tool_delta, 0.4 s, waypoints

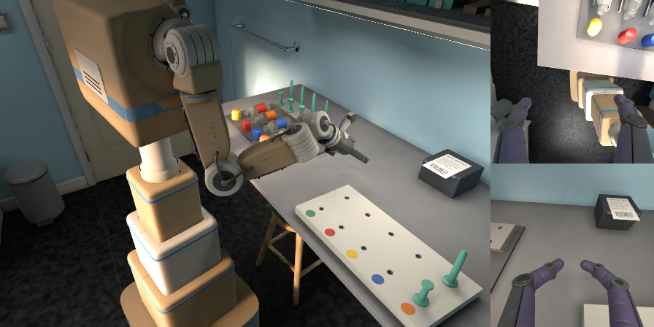R 311 572 847, 67 65 36, 49 -1 -87, 25, tips 0 -21 146, 0 21 147. L -228 471 1253, 0 100 0, 62 0 -79, 126, tips 0 75 146, 0 -74 147. Base. Camera 671, -2 57 82, 100 4 0

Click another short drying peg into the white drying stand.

R515352533514498489501i500500500 L500499500
